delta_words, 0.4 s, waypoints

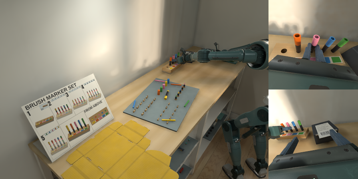R 609 686 1728, -88 18 44, 45 0 89, 110. L 356 717 1650, -57 42 70, 77 0 63, 16. Base. Camera 795, 0 53 85, 100 0 0

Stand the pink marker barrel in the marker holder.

R right 0 L down 1 open 14 B500500500
